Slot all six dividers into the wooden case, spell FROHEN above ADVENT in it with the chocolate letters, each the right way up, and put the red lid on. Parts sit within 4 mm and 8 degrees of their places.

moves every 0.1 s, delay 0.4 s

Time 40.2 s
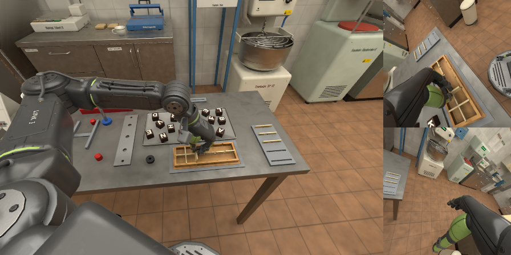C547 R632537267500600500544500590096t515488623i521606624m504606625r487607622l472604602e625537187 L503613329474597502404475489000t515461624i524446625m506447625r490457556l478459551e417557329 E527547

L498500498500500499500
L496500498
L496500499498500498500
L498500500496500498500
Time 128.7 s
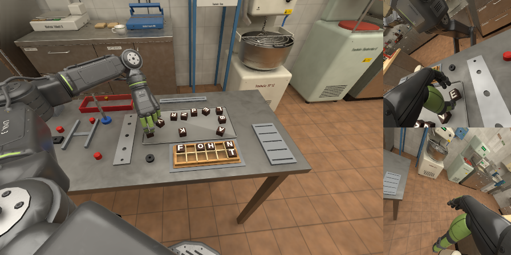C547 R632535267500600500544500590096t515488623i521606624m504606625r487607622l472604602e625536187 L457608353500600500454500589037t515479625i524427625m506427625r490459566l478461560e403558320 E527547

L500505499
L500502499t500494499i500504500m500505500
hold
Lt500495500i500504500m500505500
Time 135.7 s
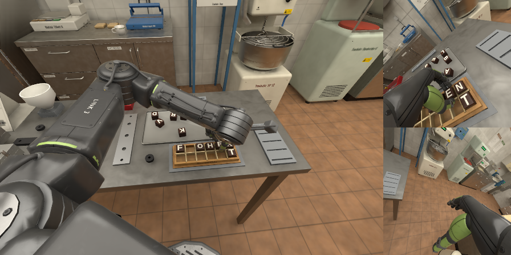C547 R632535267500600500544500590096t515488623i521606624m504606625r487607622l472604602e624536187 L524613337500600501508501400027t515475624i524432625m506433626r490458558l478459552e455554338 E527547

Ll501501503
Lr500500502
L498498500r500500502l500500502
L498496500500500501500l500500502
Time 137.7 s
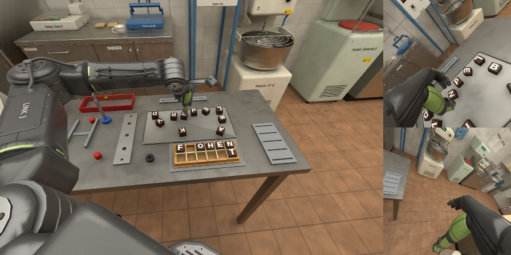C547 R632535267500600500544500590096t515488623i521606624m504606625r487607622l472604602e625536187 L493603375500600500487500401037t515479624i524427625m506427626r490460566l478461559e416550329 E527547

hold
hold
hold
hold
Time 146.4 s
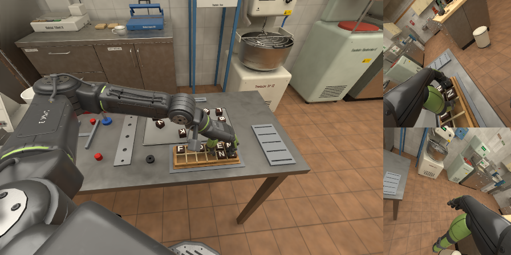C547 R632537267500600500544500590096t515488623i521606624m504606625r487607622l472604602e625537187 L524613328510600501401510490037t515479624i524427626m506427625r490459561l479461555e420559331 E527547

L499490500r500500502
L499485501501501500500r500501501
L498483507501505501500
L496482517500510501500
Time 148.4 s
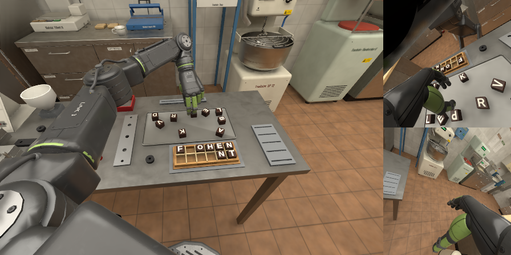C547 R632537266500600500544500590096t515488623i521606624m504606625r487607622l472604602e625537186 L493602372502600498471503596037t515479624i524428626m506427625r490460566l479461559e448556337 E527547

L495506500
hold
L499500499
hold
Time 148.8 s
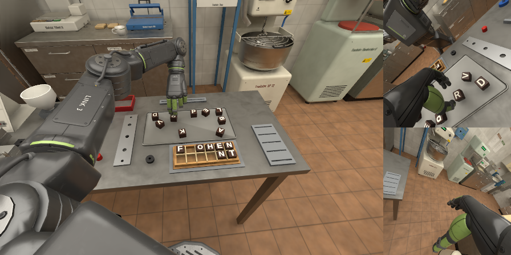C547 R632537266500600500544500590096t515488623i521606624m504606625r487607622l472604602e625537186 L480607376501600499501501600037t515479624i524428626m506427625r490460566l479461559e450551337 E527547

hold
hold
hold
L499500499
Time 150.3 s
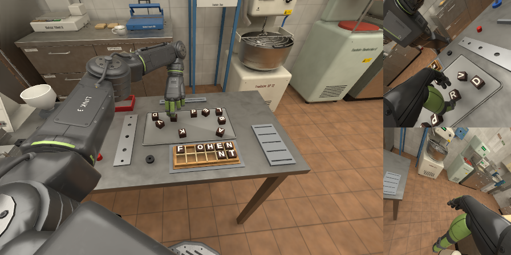C547 R632537266500600500544500590096t515488623i521606624m504606625r487607622l472604602e625537186 L479609376500600500504500600037t515479624i524428626m506427625r490460566l479461559e450551337 E527547

L499508499
L499505499
L499502499t500495500i500506500m500505500
hold
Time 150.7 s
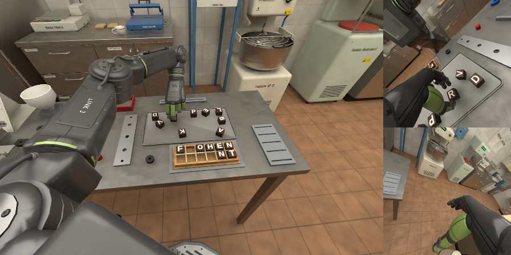C547 R632537266500600500544500590096t515488623i521606624m504606625r487607622l472604602e625537186 L479613376500600500506500600037t515479624i524428626m506427625r490460566l479461559e450554337 E527547

Lt500495500i500506500m500505500
Lt500495500i500506500m500505500
Lt500501500i500501500m500505500
Lt500498499i499502499m500501499
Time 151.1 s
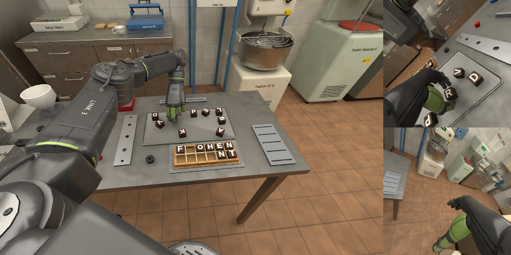C547 R632537266500600500544500590096t515488623i521606624m504606625r487607622l472604602e625537186 L479616376500600500506500600034t515478624i524429626m506428625r490460566l479461559e451555337 E527547

Lt501493499i499504499m500502499r500500499l500499499
Lt501490498r500500497l501500497
Ll501500497
L499497499i500505499m500504499r500500497l501500497
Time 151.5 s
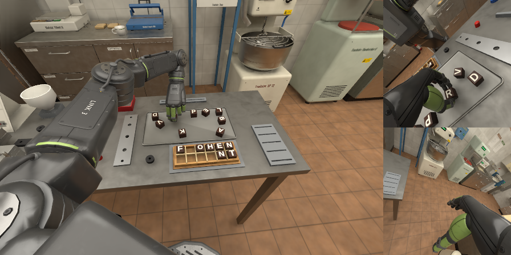C547 R632537266500600500544500590096t515488623i521606624m504606625r487607622l472604602e625537186 L479616376500600500506500600026t515475625i524435626m506434626r490460566l479461559e451555337 E527547

L499494499r500500497l500500498
L498488499l500500498
L499483499r499500497l500499498
L500482497501495500500
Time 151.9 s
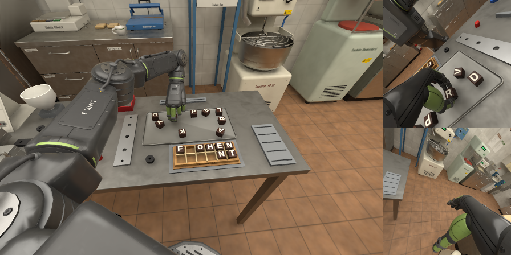C547 R632537266500600500544500590096t515488623i521606624m504606625r487607622l472604602e625537186 L479616376500600500506500600024t515473624i524435626m506434626r491460563l479461557e451555337 E527547

L501483494501489500500
L502484491500481500500r500499499l500499499
L503486488500475501500e473492496
L504488486501470501500e466490494
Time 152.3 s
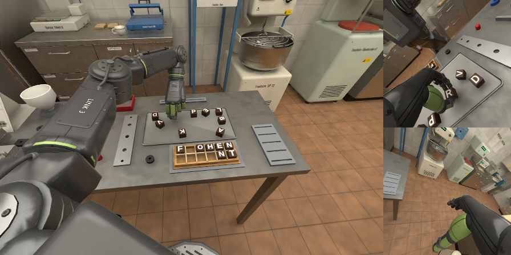C547 R632537266500600500544500590096t515488623i521606624m504606625r487607622l472604602e625537186 L479611376500600500506500600024t515474624i524435626m507434626r490460560l479461554e450553337 E527547

L506490484501467502500r500499499e463492491
L506491483500465502500e463493489
L506492484500464501500
L506494484500464501500
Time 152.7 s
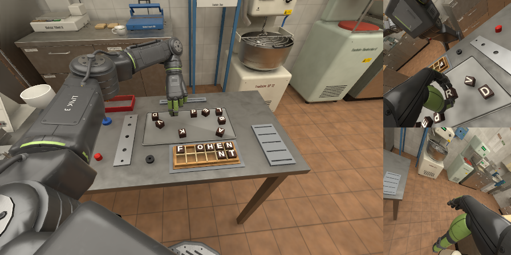C547 R632537266500600500544500590096t515488623i521606624m504606625r487607622l472604602e625537186 L481605372499600501479499598024t515474624i524435626m507434626r490459559l478459553e440550336 E527547

L506494484500464502500
L505495484500464502500
L506496484499464501500e471496483
L506497484499464501500e476493484
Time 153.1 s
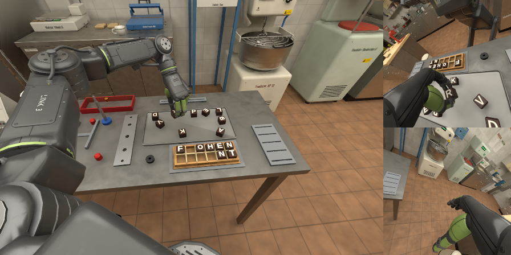C547 R632537266500600500544500590096t515488623i521606624m504606625r487607622l472604602e625537186 L484601366495600500434496575024t515474624i524435626m507434626r490459558l478459553e424546332 E527547

L506497484499464501500
L506498484498464501500
L505498484498464501500
L505499484498464501500
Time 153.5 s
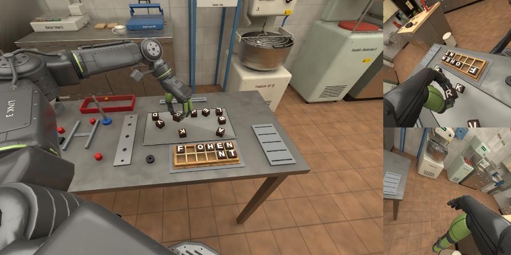C547 R632537266500600500544500590096t515488623i521606624m504606625r487607622l472604602e625537187 L487600359493600497405494530024t515474624i524435626m507434626r490459558l478459553e411545325 E527547

L505500484498465500500
L506501484497464500500e498493497
L506501484497464500500e503491501
L505501484498464500500e508493505
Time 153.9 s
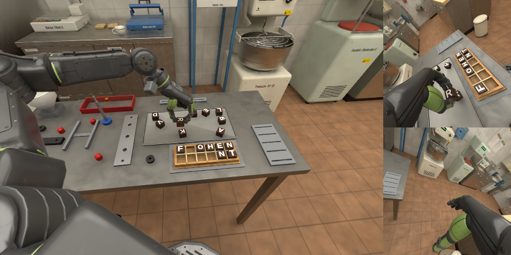C547 R632537267500600500544500590096t515488623i521606624m504606625r487607622l472604602e625537187 L490599352494599491403492477024t515474624i524435626m507434626r490459558l478459553e403543319 E527547

L505502484498464499500e512492508
L505504485498464499500
L505506485498465499500
L505507486498467499500
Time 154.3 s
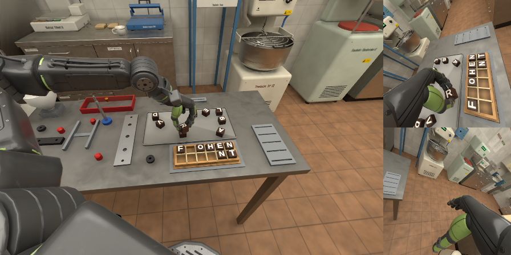C547 R632537267500600500544500590096t515488623i521606624m504606625r487607622l472604602e625537187 L493600345499599486428489431024t515474624i524435626m507434626r490459558l478459553e402541318 E527547

L504508487498472499500
L502510490498478499500e523496512
L501510493499485499500e519496508
L500508496500492499500e511500505
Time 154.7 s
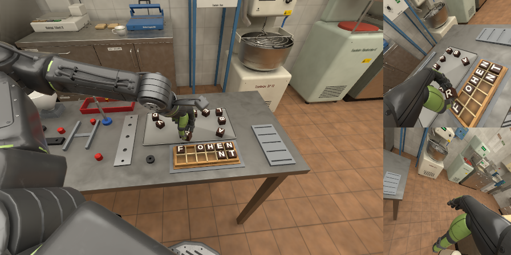C547 R632537267500600500544500590096t515488623i521606624m504606625r487607622l472604602e625537187 L495602339508599485473488405024t515474624i524435626m507434626r490459558l478459553e409538322 E527547

L499505498500497500500
L499502499499499500500
hold
hold
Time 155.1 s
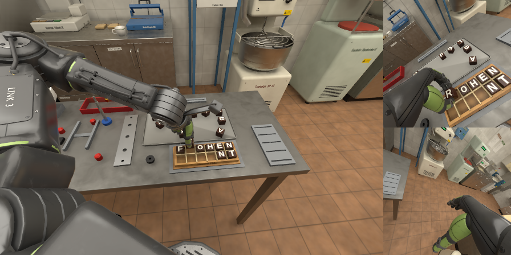C547 R632537267500600500544500590096t515488623i521606624m504606625r487607622l472604602e625537187 L497606335514598487506486401024t515474624i524435626m507434626r490459558l478459553e418536328 E527547

hold
hold
hold
L499503500500498500500
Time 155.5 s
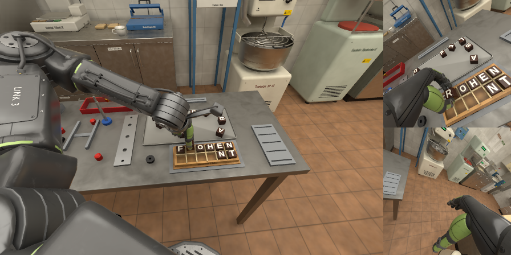C547 R632537267500600500544500590096t515488623i521606624m504606625r487607622l472604602e625537187 L497608334515598487509486401024t515474624i524435626m507434626r490459558l478459553e420536328 E527547

L500506500500497500500
L500506499
L499505499500499500500
L496504501
L495503502501500500500
L498503500504500503500
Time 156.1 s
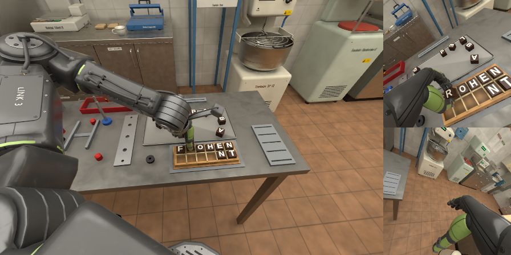C547 R632537267500600500544500590096t515488623i521606624m504606625r487607622l472604602e625537187 L497610334515598487511486402024t515474624i524435626m507434626r490459558l478459553e421537329 E527547

L501504498507500507500
L504505496508500510500
L505506495508500510500
L503503497505500507500
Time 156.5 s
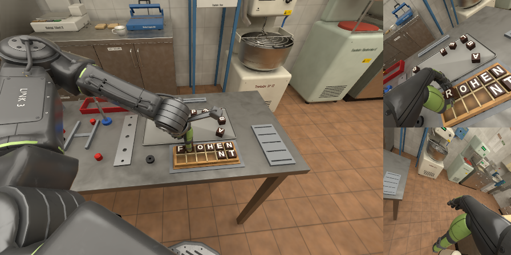C547 R632537267500600500544500590096t515488623i521606624m504606625r487607622l472604602e625537187 L496612335514598489512487402024t515474624i524435626m507434626r490459558l478459553e420538329 E527547

hold
hold
hold
hold
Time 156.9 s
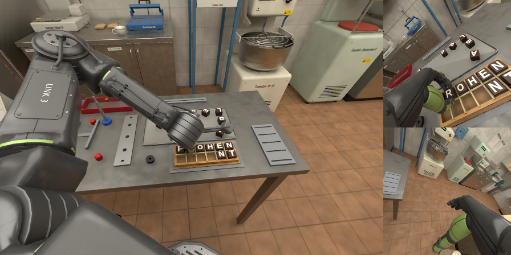C547 R632537267500600500544500590096t515488623i521606624m504606625r487607622l472604602e625537187 L498614334501600500513500401024t515474624i524435626m507434626r490459558l478459553e433537333 E527547

hold
L500500500
Lt502493498i499506498r500499499
hold
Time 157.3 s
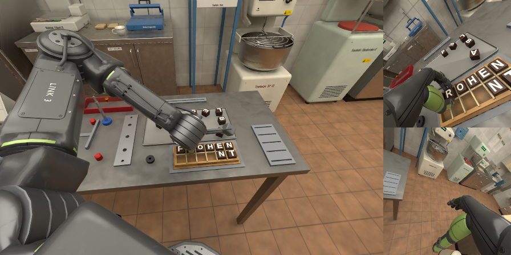C547 R632537267500600500544500590096t515488623i521606624m504606625r487607622l472604602e625537187 L498614334500600500513500401024t515474624i524435626m507434626r490459558l478459553e435537334 E527547

hold
hold
hold
Lt500496499i499502499m500501499
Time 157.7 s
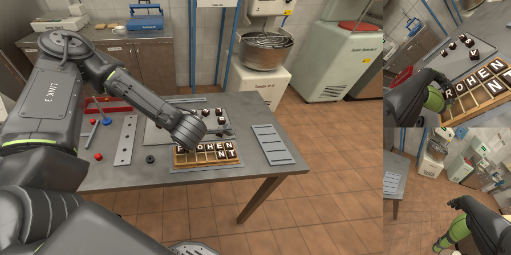C547 R632537267500600500544500590096t515488623i521606624m504606625r487607622l472604602e625537187 L498615334500600500513500401024t515474624i524436626m507435626r490458557l478459553e435537334 E527547

Lt499500500i500500501m500500501
Lt500502500i500498500m500498500
Lt500504500i500496500m500496500
Lt500505500i500492499m500493499r500500502l500500502
Lt500503500i500494500l500501504
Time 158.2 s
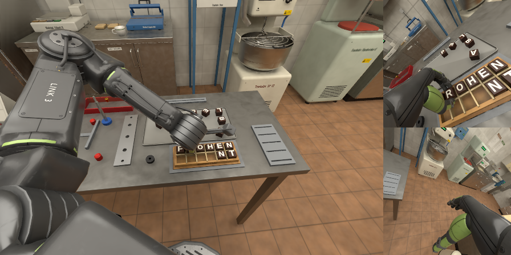C547 R632537267500600500544500590096t515488623i521606624m504606625r487607622l472604602e625537187 L498615334500600500513500401025t515475624i524436625m507435625r490458557l478459553e436537334 E527547

Lt500501500r500502506
Lt500499500l500500503
Lr500500503l500500502
Lr500500502
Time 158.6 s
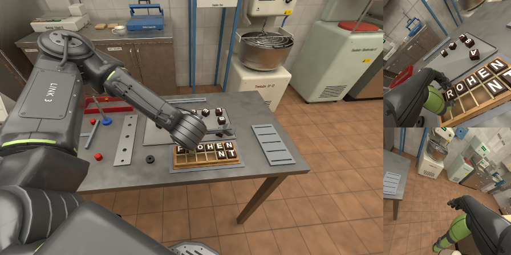C547 R632537267500600500544500590096t515488623i521606624m504606625r487607622l472604602e625537187 L498615334500600500513500401035t515479624i524429625m507429625r490458558l478459554e436537334 E527547

L499498500r500500502l501500501
L499496500l501500501e500494499
L498490500r500500502
L497484500500499500500l500501501
L494480505500494500500
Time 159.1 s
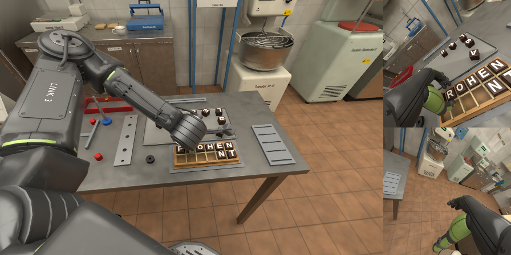C547 R632537267500600500544500590096t515488623i521606624m504606625r487607622l472604602e625537187 L498615334500600500513500401037t515479624i524428626m507427625r490459564l478460558e435537334 E527547

L488480512500488500500
L481481520500481500500
L475484527500473500500
L471487532500468500500e489496495
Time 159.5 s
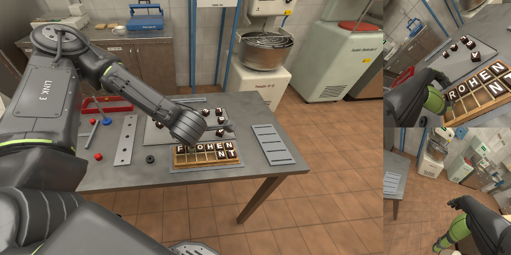C547 R632537266500600500544500590096t515488623i521606624m504606625r487607622l472604602e625537187 L498611334500600500514500401037t515479624i524428626m507427625r490459566l479460559e434534333 E527547

L468491534500466500500
L467494536501465500500
L467497536501465500500
L467500535500464500500
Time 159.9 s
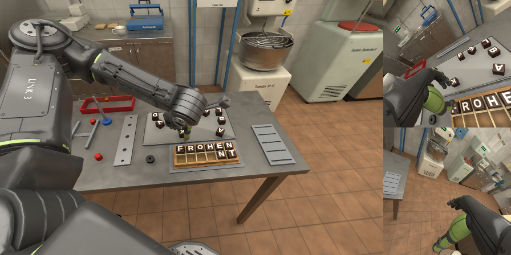C547 R632537267500600500544500590096t515488623i521606624m504606625r487607622l472604602e625537187 L490603343500600500541500409037t515479624i524428626m507427625r490459566l478461559e429532331 E527547

L467503535500464500500e504505503
L469506533500467501500
L472509530501470501500
L477512524501476500500
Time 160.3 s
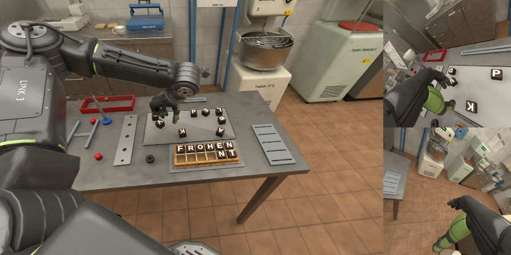C547 R632537267500600500544500590096t515488623i521606624m504606625r487607622l472604602e625537187 L477600358500600500581500441037t515479624i524428626m507427625r490459566l478461559e425533330 E527547

L484514517501483500500
L490513510501490500500
L496508504500496500500
L499503501500499500500
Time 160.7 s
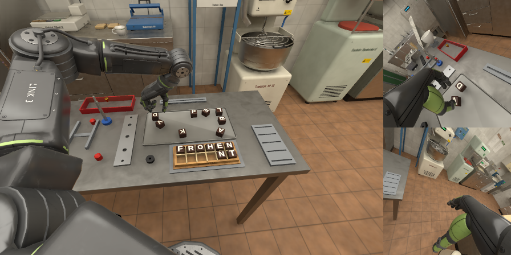C547 R632537266500600500544500590096t515488623i521606624m504606625r487607622l472604602e625537187 L464603372500600499599500489037t515479624i524428626m507427625r490459566l478461559e427536331 E527547

hold
hold
hold
hold
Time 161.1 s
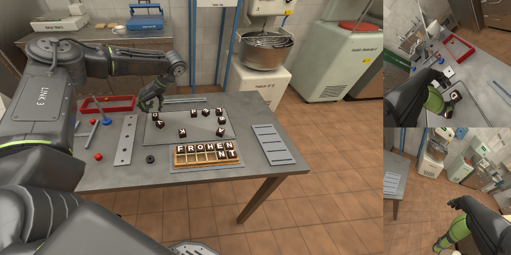C547 R632537266500600500544500590096t515488623i521606624m504606625r487607622l472604602e625537186 L459608378500600500600500506037t515479624i524428626m507427625r490459566l478461559e429540333 E527547

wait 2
L499503499500497500500
L499507499500494500500
L500510499500494500500
L500511499500495500500
L500510499
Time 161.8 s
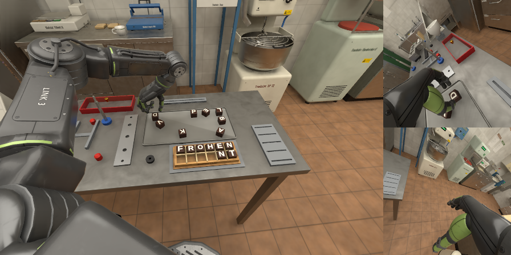C547 R632537266500600500544500590096t515488623i521606624m504606625r487607622l472604602e625537186 L459609378500600500600500506037t515479624i524428626m507427625r490459566l478461559e429540333 E527547

L499508499501499499500
L499505499
L499502499500500500500t500495500i500506500m500505500
hold
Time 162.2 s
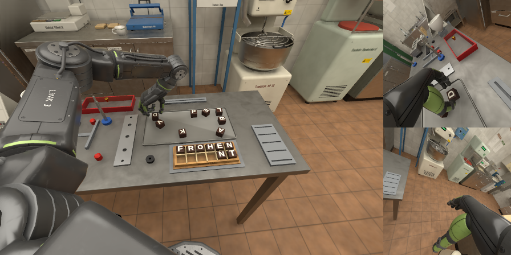C547 R632537266500600500544500590096t515488623i521606624m504606625r487607622l472604602e625537186 L459613378500600500599501515037t515479624i524428626m507427625r490459566l478461559e431543334 E527547

Li500506500m500505500
Lt500496500i500506500m500505500
Li500504500m500505500
Lt500501500i499500499m500502500
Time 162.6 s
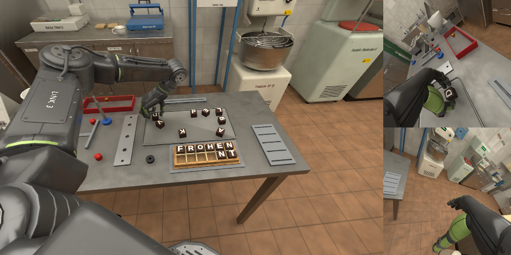C547 R632537266500600500544500590096t515488623i521606624m504606625r487607622l472604602e625537186 L459616378500600500599500515034t515478624i524429626m507428625r490459566l478461559e431544334 E527547

Lt500495499i499503499r500500499
Lt501491498i499505499m499502499r500500497l501500497
hold
L499497500m500503499r500500497
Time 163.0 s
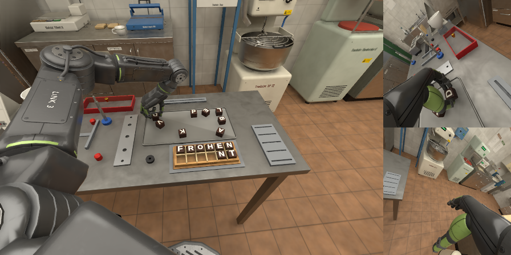C547 R632537266500600500544500590096t515488623i521606624m504606625r487607622l472604602e625537187 L459616378500600500599500515025t515475625i524435626m507434626r490459566l478461559e431544334 E527547

L499493500r500500497l500500498
L499487499l500500498e500492499
L500482498500501500500r500500497l500499498e499489498
L502481495500507500500
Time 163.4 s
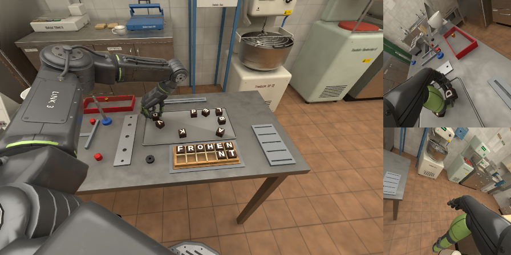C547 R632537266500600500544500590096t515488623i521606624m504606625r487607622l472604602e625537186 L459616378500600500599500515024t515474624i524435626m506434625r490460564l479461557e431544334 E527547

L505483491501513499500r500499498l500499498
L508485487501521499500
L510486484501527499500
L512488481501532498500r499499498l500499499
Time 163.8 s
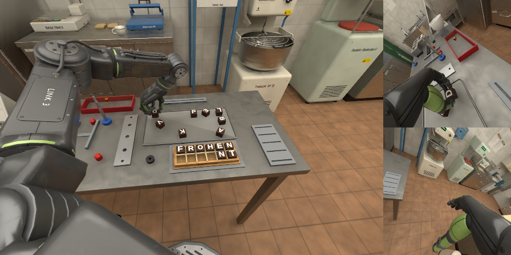C547 R632537266500600500544500590096t515488623i521606624m504606625r487607622l472604602e625537186 L459610377500600500599500514024t515474624i524435626m507434625r490460560l479460554e431541333 E527547

L514490479501535498500e480490489
L515492479501536498500
L515493478500537498500
L514494479500537497500
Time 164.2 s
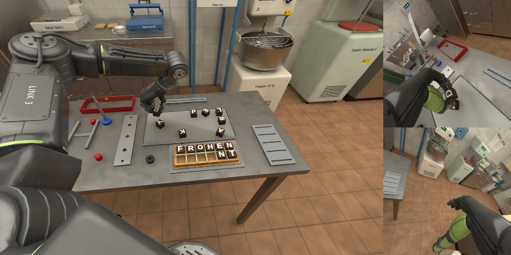C547 R632537266500600500544500590096t515488623i521606624m504606625r487607622l472604602e625537186 L464604372502600501598499479024t515474624i524435626m507434625r490459559l479460553e425537331 E527547

L514495479499536497500
L514496479499536498500e479503487
L515497479499536498500e479504487
L515497479499537498500e479507486
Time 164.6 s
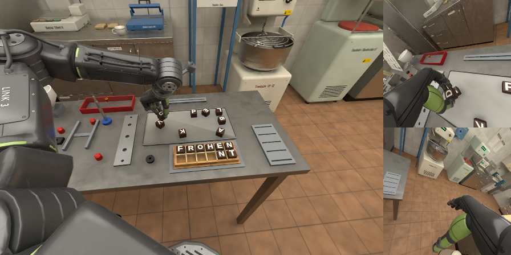C547 R632537266500600500544500590096t515488623i521606624m504606625r487607622l472604602e625537187 L471601363505600500572496430024t515474624i524435626m507434625r490458557l478459552e416535326 E527547

L515498479499537498500e479508486
L515499479498537498500
L515499479498536498500
L515500479498537498500
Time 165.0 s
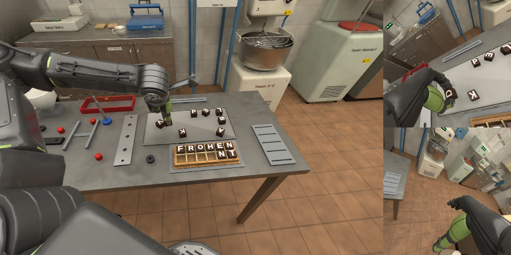C547 R632537267500600500544500590096t515488623i521606624m504606625r487607622l472604602e625537187 L478600354507600495524493403024t515474624i524435626m507434625r490458557l478459552e406537321 E527547

L515501480497537499500
L516502480497537499500e499500499
L516503479498537499500
L516504479498537500500
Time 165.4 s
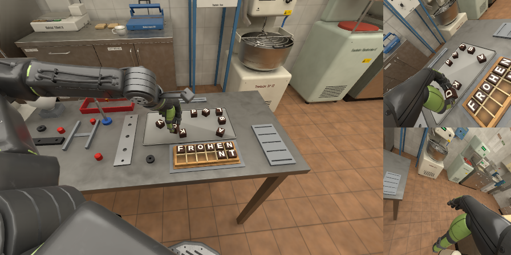C547 R632537267500600500544500590096t515488623i521606624m504606625r487607622l472604602e625537187 L485599344506599489469491405024t515474624i524435626m507434625r490458557l478459552e399540316 E527547

L516506480498536501500
L515507481498533500500
L513508483498529500500
L509510486499523500500e516498511
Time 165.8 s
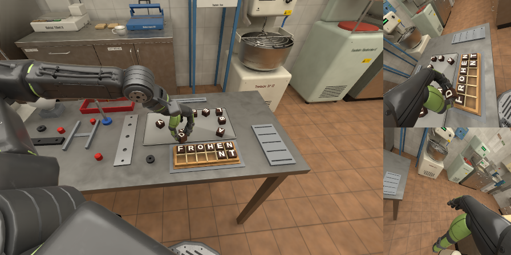C547 R632537267500600500544500590096t515488623i521606624m504606625r487607622l472604602e625537187 L492601335499599484423489437024t515474624i524435626m507434625r490458557l478459552e398541315 E527547

L506511490499517500500
L503508495500510500500
L500505497500504500500
Lt500493499
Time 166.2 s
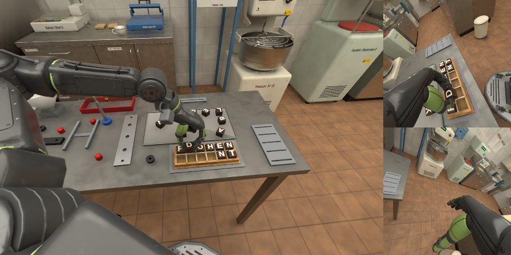C547 R632537267500600500544500590096t515488623i521606624m504606625r487607622l472604602e625537187 L498604328490598484403486479024t515474624i524435626m507434625r490458557l478459552e405541320 E527547

hold
hold
hold
hold
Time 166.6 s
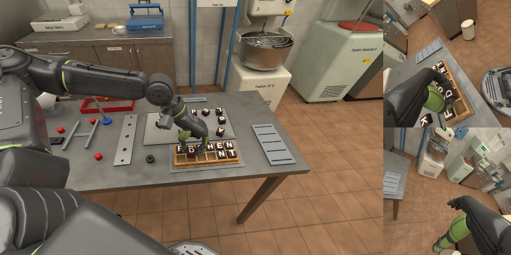C547 R632537267500600500544500590096t515488623i521606624m504606625r487607622l472604602e625537187 L499608326487598484401486491024t515474624i524435626m507434625r490458557l478459552e409541323 E527547

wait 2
L500503500498497498500
L500507500496494496500
L499507500
L499504500
L501503502
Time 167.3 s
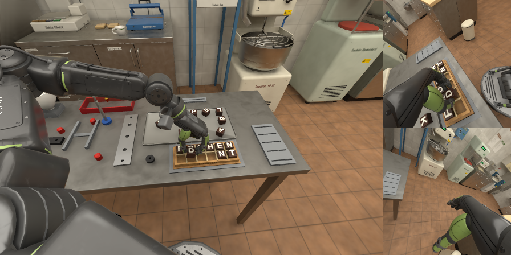C547 R632537267500600500544500590096t515488623i521606624m504606625r487607622l472604602e625537187 L499608326488598484401486491024t515474625i524436626m507434625r490458557l478459552e409541323 E527547

L502504503
L500504500503500496500
L497504497507500493500
L495504495510500491500
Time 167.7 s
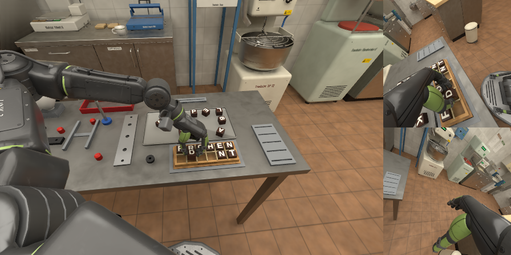C547 R632537267500600500544500590096t515488623i521606624m504606625r487607622l472604602e625537187 L500610326492598480402489486024t515474625i524436626m507434625r490458557l478459552e408543323 E527547

L495505494511500492500
L497504495507500495500
hold
hold
